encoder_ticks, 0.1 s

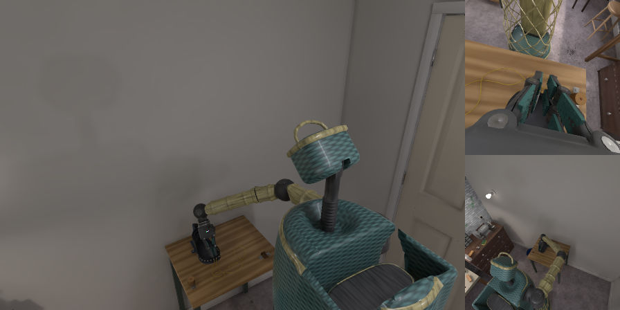R joints 78 3 77 66 118 90 60, 669 186 137, -60 1 -80, 0 100 0, 12. Torso joints 790. Camera -470 522 1313, 82 -35 -45, -42 -91 -5
2940,2083,2926,2796,3388,3078,2731,12,790

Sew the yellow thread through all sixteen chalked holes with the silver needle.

2928,2079,2930,2778,3412,3101,2721,12,790
